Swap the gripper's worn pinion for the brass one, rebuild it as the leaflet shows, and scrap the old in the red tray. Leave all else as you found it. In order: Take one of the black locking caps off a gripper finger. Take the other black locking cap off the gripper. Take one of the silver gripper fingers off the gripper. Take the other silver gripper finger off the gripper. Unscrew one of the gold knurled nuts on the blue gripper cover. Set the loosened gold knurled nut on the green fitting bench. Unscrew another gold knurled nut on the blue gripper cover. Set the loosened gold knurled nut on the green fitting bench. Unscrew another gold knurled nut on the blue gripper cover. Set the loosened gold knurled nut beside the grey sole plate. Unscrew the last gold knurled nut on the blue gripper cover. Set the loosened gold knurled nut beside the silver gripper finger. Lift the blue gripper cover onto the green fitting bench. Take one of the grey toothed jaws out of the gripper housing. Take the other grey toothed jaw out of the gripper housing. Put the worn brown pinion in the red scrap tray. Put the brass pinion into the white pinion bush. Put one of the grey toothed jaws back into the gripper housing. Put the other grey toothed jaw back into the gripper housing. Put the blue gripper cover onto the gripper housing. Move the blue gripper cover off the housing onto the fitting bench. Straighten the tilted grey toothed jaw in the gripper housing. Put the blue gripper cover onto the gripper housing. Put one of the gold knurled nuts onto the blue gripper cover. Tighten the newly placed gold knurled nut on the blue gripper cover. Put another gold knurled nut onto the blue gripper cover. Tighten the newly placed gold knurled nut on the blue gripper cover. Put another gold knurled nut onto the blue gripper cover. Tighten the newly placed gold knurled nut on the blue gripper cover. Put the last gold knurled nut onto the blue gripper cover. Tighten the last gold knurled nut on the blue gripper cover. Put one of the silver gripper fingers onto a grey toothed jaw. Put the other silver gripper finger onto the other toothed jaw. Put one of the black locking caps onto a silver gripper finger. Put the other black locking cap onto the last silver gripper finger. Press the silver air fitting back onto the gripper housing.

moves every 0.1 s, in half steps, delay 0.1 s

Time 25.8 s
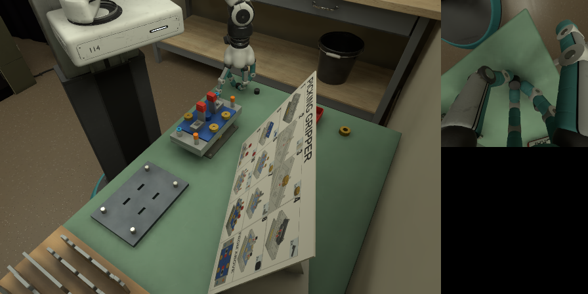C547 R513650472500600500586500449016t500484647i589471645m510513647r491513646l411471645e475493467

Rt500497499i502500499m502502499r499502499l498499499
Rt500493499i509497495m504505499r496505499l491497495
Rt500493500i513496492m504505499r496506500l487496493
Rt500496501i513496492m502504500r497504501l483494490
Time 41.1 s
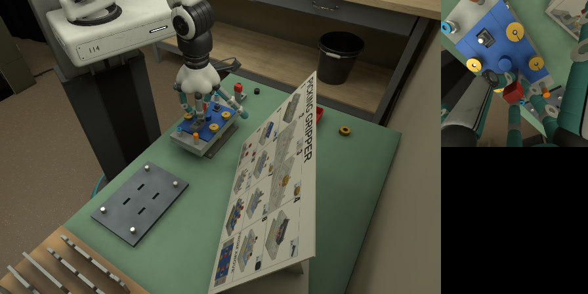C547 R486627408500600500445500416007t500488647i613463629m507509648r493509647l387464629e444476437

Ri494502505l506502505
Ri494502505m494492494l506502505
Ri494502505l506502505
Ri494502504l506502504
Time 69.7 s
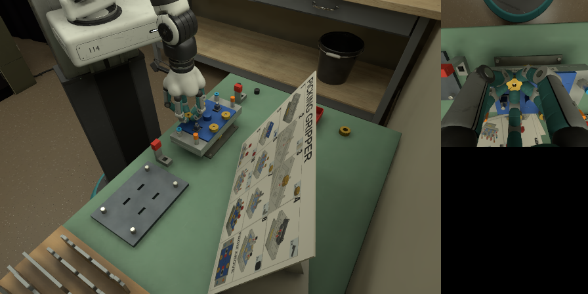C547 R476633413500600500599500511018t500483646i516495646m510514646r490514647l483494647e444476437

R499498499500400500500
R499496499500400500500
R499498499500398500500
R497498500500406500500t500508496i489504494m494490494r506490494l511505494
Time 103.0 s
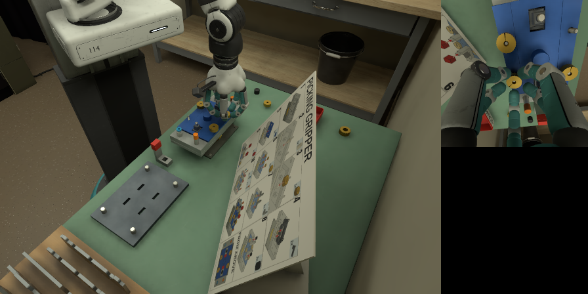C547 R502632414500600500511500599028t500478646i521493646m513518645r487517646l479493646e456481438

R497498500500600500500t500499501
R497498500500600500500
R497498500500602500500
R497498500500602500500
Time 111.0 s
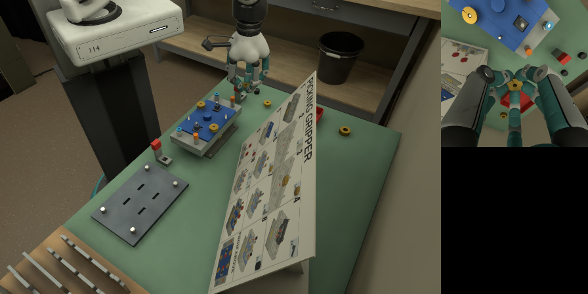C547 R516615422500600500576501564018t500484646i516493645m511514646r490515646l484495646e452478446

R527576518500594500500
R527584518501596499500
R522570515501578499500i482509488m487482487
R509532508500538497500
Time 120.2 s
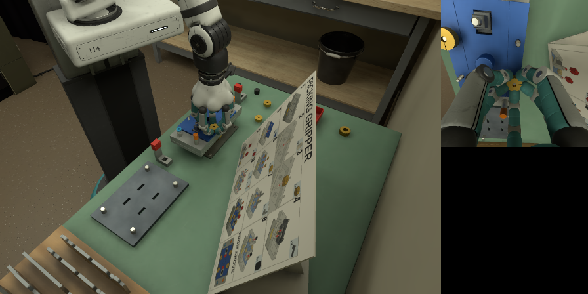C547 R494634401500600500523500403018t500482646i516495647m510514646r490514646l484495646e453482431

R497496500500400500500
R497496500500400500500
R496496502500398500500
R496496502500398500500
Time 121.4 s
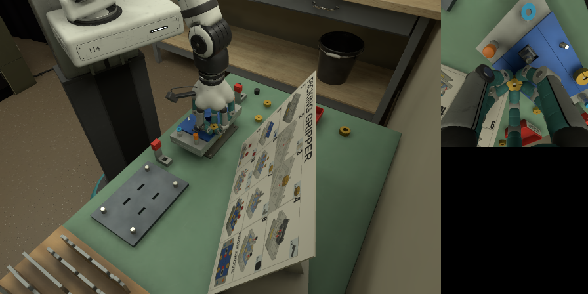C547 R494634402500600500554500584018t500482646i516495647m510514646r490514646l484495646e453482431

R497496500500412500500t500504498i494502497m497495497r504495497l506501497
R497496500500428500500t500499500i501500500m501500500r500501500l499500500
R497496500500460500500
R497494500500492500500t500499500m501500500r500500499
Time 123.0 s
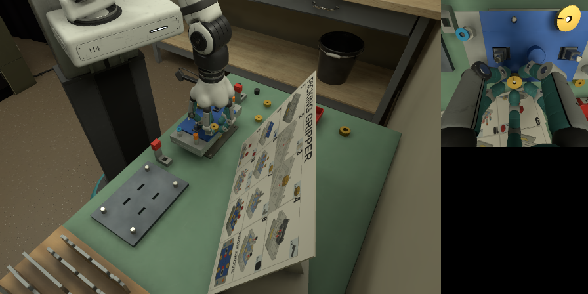C547 R494632402500600500600500496030t500477647i523492647m514519646r486519647l478493647e452482432

R497498500500602500500
R497498500500602500500
R497498500500600500500
R497498500499600499500
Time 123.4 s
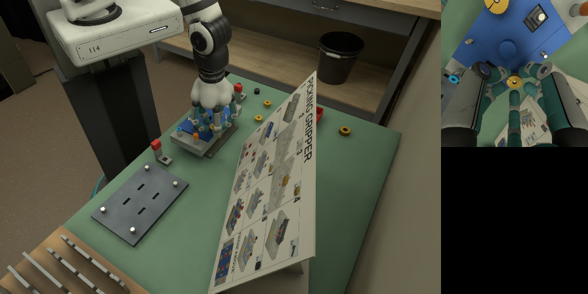C547 R494632401499600500568501427030t500477647i523492647m514519646r486519647l478493647e452482431

R496500502499602499500
R496498502500602500500
R496498502500600500500
R499498501500600500500
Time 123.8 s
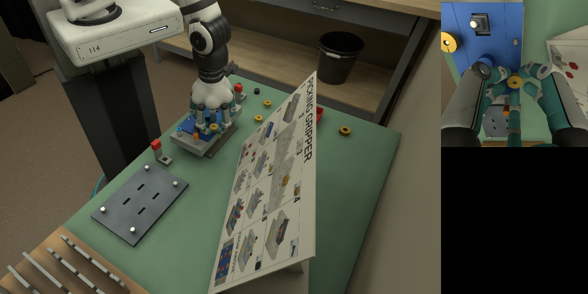C547 R494632402500600500506500400030t500477647i523492647m514519646r486519647l478493646e452481432

R499500501500600500500
R497500500500602500500
R497500500499602499500
R497502500499600499500
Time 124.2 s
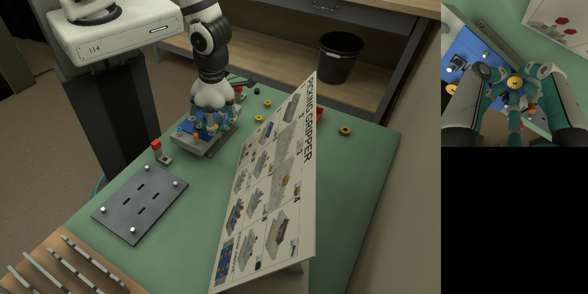C547 R494632402499600500427500431030t500477647i523492647m514519646r486519647l478493647e452482431

R496504502500598500500t500502500i498501500m499499500r500498500l502501500
R497504500500588500500t500505500i495502500m497496500r502496500l505502500
R499500499500570500500t500505500i495502500r503496500
R497498500499540499500t500505500i494502500m497496500r503496500l505502500
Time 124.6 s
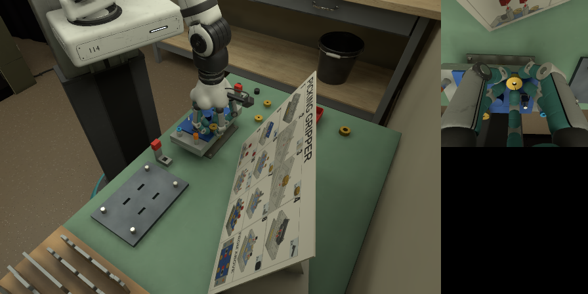C547 R494633402499600500400499498027t500479647i521493647m513518647r487517647l479493647e453482431

R497498500499514499500t500500499i494502500m497496500r503496500l501500500
Rt500500499i499500499m497496500r500500499
R497500500t500506497i493502496m497495497r504494496l507502496
R499500501500494500500t500512495i486505491m493490492r508488492l515504492
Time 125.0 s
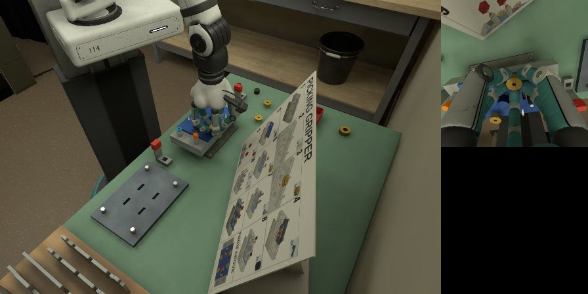C547 R494633401500600500401500516022t500480647i518494648m510515647r489515648l481494647e453482431

R499498501500470500500t500514494i483506490m491488490r510486491l518505490
R497498500500442500500
R497498500500418500500i483504491m491487491r509486491l516506491
R497498500501404499500t500513493i482504490m491485490r510485490l518507490
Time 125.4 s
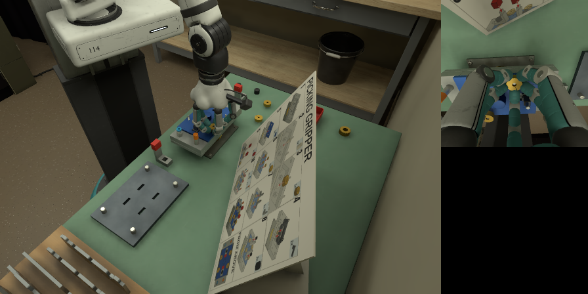C547 R494633401500600500400500500019t500482647i517496646m510514646r490514646l483494646e453482431

R497498500501400499500t500515492i480504488m489483489r512483488l520508488
R497498500500400500500t500516491i478505486m488482487r513481486l522508486
R497498500500398500500
R497498500500398500500
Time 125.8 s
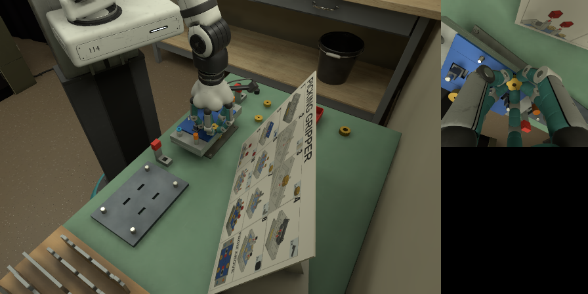C547 R494633401500600500432500427018t500482647i517495646m510514646r490514646l483495646e453482431

R496498502500398500500
R496498502500398500500
R496498502500400500500
R496498502500400500500
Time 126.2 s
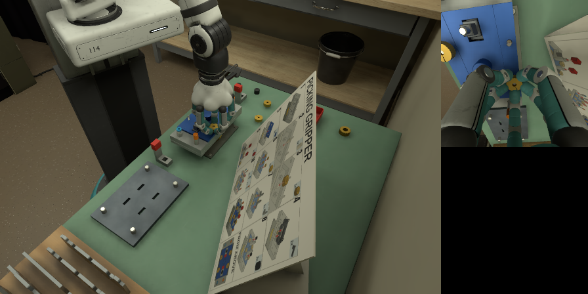C547 R494633401500600500494500400018t500483647i517495646m510514646r491514646l483495646e453482431

R496498502500398500500i477504486l521508486
R497498500500398500500
R497498500500400500500
R496498502500400500500
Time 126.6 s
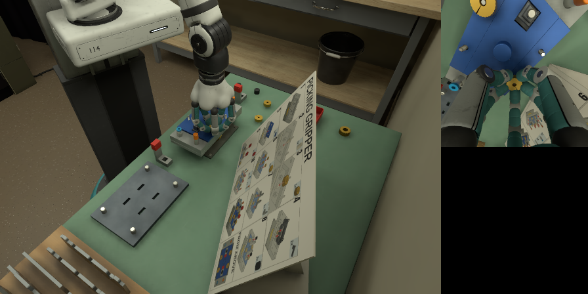C547 R494633401500600500573500432018t500483647i517495646m510514646r491514646l483495646e453482431

R496498502500398500500r511481486
R497498500500398500500
R497498500500398500500
R497498500500400500500
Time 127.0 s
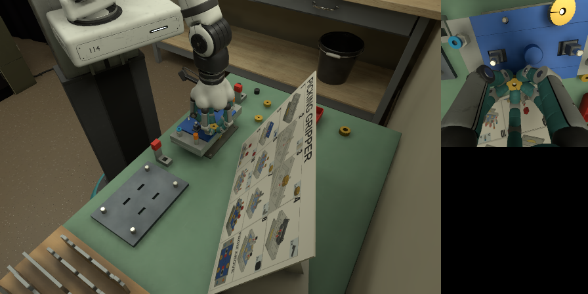C547 R494633402500600500600500503018t500483647i517495646m510514646r491514646l483495646e453482431

R497498500500400500500
R497498500501398499500
R497498500501398499500
R497498500499400499500
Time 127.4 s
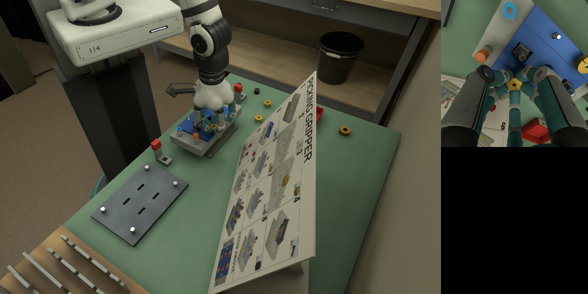C547 R494633402500600500576500565018t500483647i517495646m510514646r491514646l483495646e453482431

R497498500499402499500t500512493i483503490m490486490r508485491l516506490
R497498500500412500500t500504498i494501497m497495497r503495497l506502497
R497498500500428500500t500499500i501500500m500501500r500501500l499500500
R497498500500458500500
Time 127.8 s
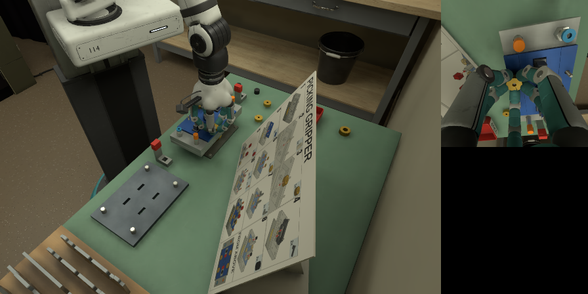C547 R494633402500600500510500599018t500482647i517495646m510514646r490514646l483495646e453482431

R497496500500492500500t500499500m501500500r500500499
R497494500500530500500i500499500m501500500r500500499l500500499
R497494500500560500500t500497499i502499499m502502499r499502499l498499499
R497494500500580500500t500496499i504498499m502503499r498503499l496499499
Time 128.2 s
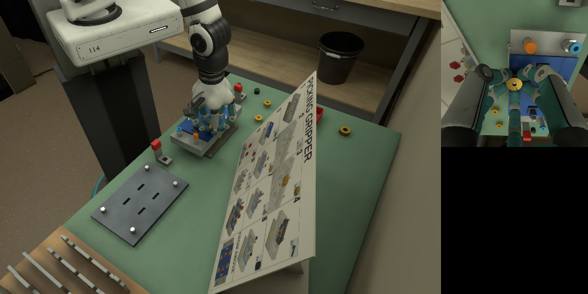C547 R494633402500600500494500600023t500480647i519495647m511516647r489516646l481494647e453482431

R497494500500594500500r498503500
R497496500500600500500t500498500r499501500
R497498500500602500500m501501501r499500501l499499501
R499500501500602500500i500500501r499500501
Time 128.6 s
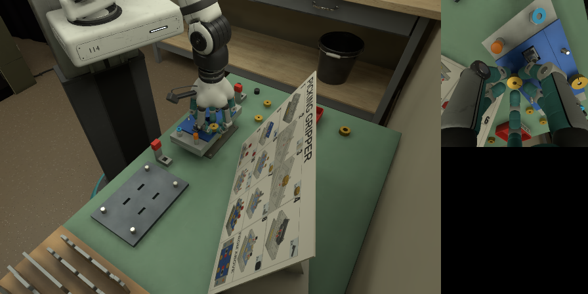C547 R494632401500600500559500581030t500477646i522493646m513518646r487519646l478493646e452482432

R497498503500600500500
R496498502500600500500
R497498500500602500500
R497498500500602500500
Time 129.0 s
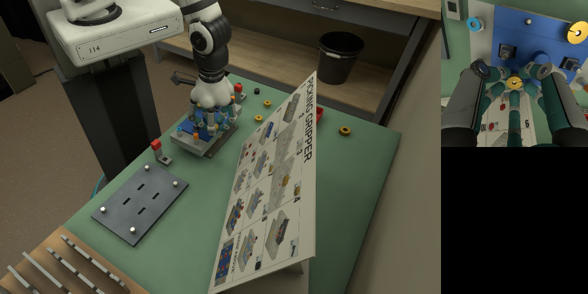C547 R494632402500600500599500516031t500476646i522493647m514519647r486519647l477493647e452482432

R497498500500600500500
R497498500500600500500
R497498500499602499500
R497500500499602499500
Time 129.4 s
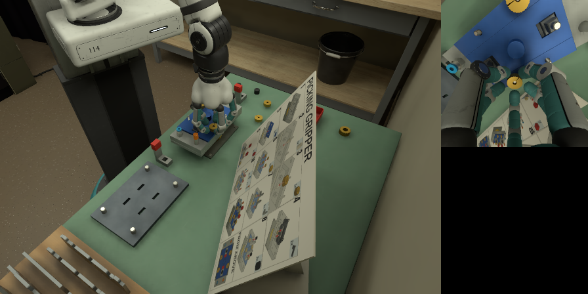C547 R494632402499600500581501442031t500476646i522493647m514519647r486519647l477493647e452482432

R497498500500600500500
R497498500500600500500
R497498500500602500500
R499498501500602500500
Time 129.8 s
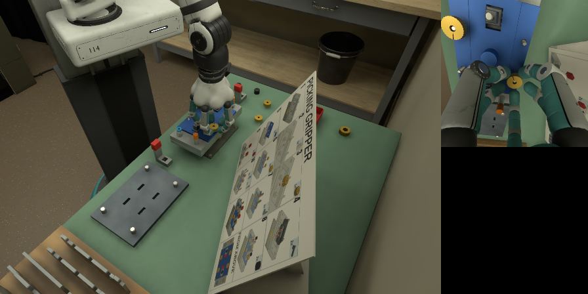C547 R494632401500600500517500401031t500476646i522493647m514519647r486519647l478493647e452482432

R499498501500600500500
R497500500500600500500
R497500500499600499500
R497500500499602499500
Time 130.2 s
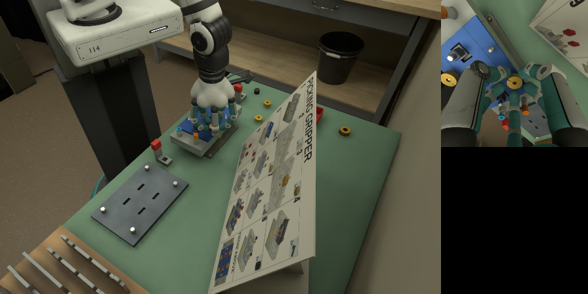C547 R494632402499600500442500418031t500476646i522493647m514519647r486519647l478493647e452482431

R496502502500602500500
R496504502500598500500t500501500i498500500m499499500r501499500l502501500
R497504500500586500500t500504500i495501500m497496500r502496500l505502500
R497500500499570499500
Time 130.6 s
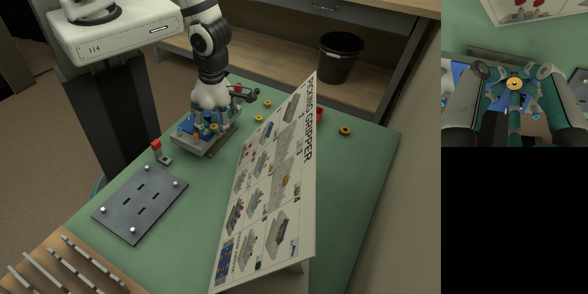C547 R494633402499600500404500473030t500476646i522493647m514519647r487519646l478493647e453482431

R497498500499542499500t500504501i495502500m497496500r503496500l505502500
R499498501t500504501i494502500m497495500r503496500l506502500
Rt500499500i499501500m497495500r503496500l501500500
Rt500504497i493502496m496495496r503495497l507501496
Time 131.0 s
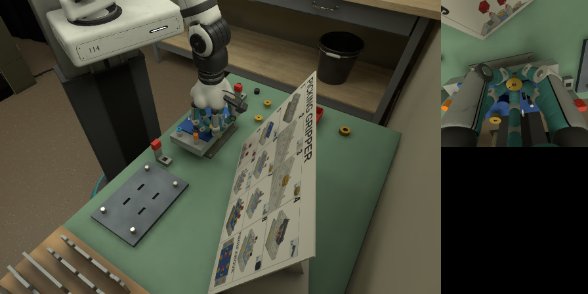C547 R494633402500600500401500516022t500480647i518494647m511515647r489515647l481495647e453482431

R497500500500494500500t500510494i485505490m491488491r508488491l515504491
R499500499500470500500t500516491i477508485m487482485r512482486l522507486
R499498501500442500500t500516491i477508485m487482486r513482486l523507485
R499498501501418499500i478507486
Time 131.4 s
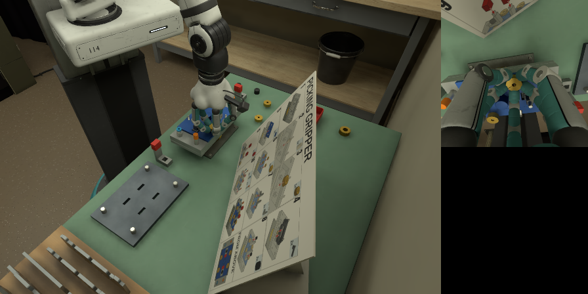C547 R494633402500600500401500511019t500481646i517494647m510514646r490514646l483495647e453482431

R497496500501404499500
R497496500500400500500t500514492
R499496501500400500500
R499496501500398500500
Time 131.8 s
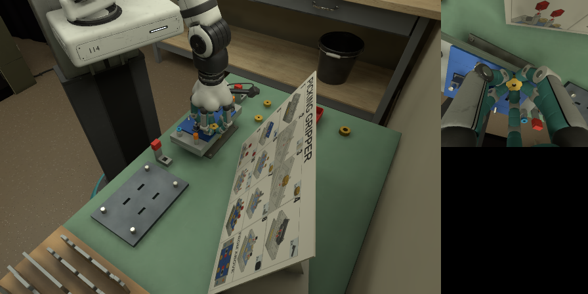C547 R494634401500600500419500441018t500482646i516494646m509514646r490513646l483495646e453482431

R496496502500398500500
R497496503500400500500
R496496502501400499500
R496496502501398499500
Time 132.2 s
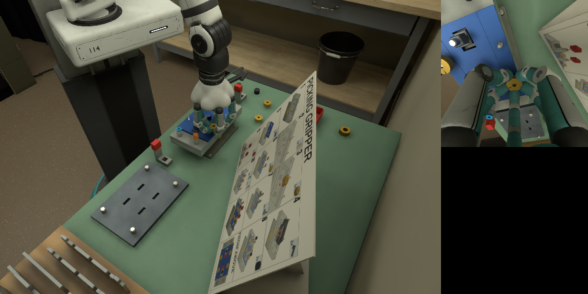C547 R494633401499600500475500403018t500482646i516494646m509514646r490514646l483496646e453482431

R496496502500398500500
R496496502500398500500
R496496502500400500500m489481486l522505486
R496496502500400500500
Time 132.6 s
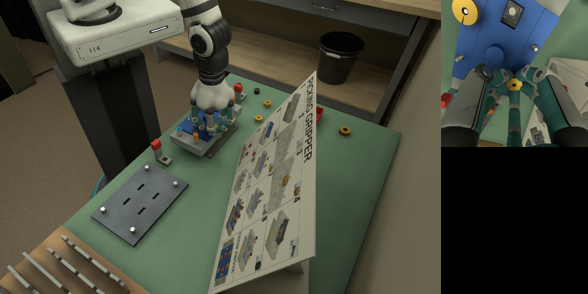C547 R494633401500600500551500414018t500482646i516494646m509514646r490514646l483496646e453482431

R496496502500398500500
R496496502500398500500
R496496502500400500500
R496496502500400500500
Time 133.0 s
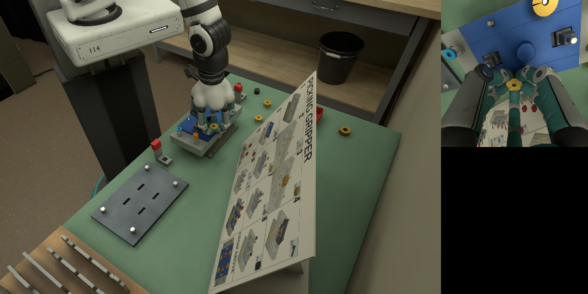C547 R494633402500600500599500484018t500482646i516494646m510513646r490513646l483495646e453482431

R494496500500400500500
R496496499500398500500
R496496499500398500500
R496496499500400500500
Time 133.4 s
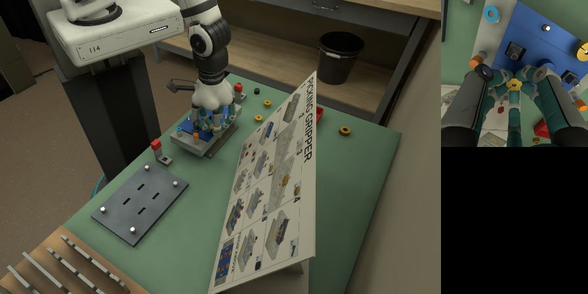C547 R494633402500600500582500558018t500482646i516494646m510513646r490513646l483495646e453482431

R497496500500400500500
R497496500499400499500t500511494i483506490m490486490r511487490l518503490
R496496499499412499500t500504498i494502497m496495497r504495497l506501497
R497496500500430500500t500499500i501500500m500501500r499500500l499500500
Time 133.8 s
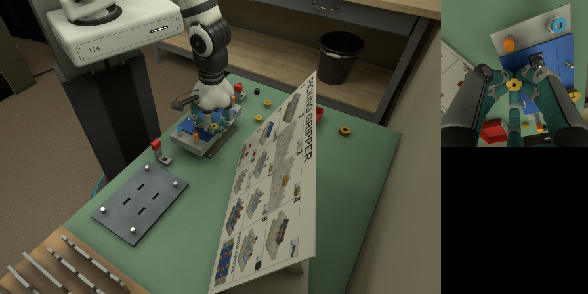C547 R494633402500600500518500598018t500482646i516494646m510513646r490513646l483495646e453482431

R497496500500460500500m501500500
R497494500500492500500t500499500m501500500r500501500
R497492500500528500500i500499499m501500499l500500499
R497492500500558500500t500497499i502499499m502502499r499502499l498499499
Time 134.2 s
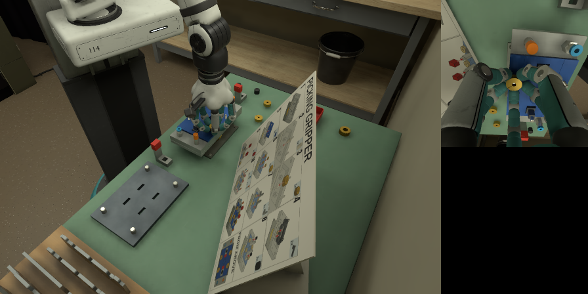C547 R494633402500600500485500599022t500480646i518494647m511515647r488515647l481494647e452482431

R497494500500580500500i503499499r499502499
R497496500500596500500t500499500l498499500
R497498500500600500500r499501500
R497498500500600500500t500500501i502500501m501502501r499502501l498499501
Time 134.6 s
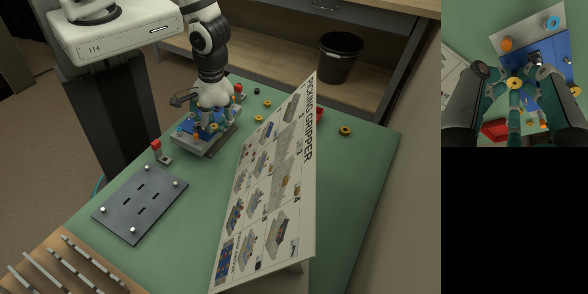C547 R494632401500600500543500590027t500477645i520493646m513517646r488517646l479494646e452481432

R497498500500602500500
R499498501500602500500l499499500
R499498501500600500500t500499500
R497498500500600500500
